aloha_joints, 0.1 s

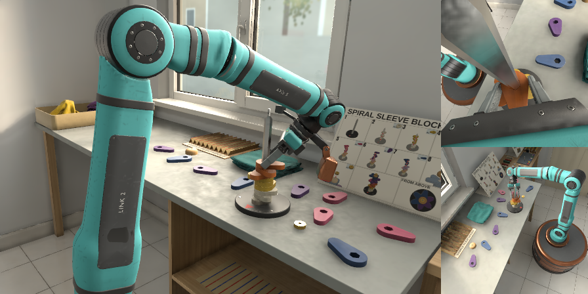R joints 11 3 108 29 98 43, 583 10 145, -35 55 -75, 84 54 0, 55. Base. Camera -186 -596 467, 66 70 -28, 73 -68 3
[0.187, 0.059, 1.879, 0.506, 1.716, 0.758, 0.50, 0.000, 0.000, 0.000]

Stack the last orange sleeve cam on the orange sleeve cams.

[0.186, 0.059, 1.882, 0.500, 1.709, 0.758, 0.66, 0.000, 0.000, 0.000]
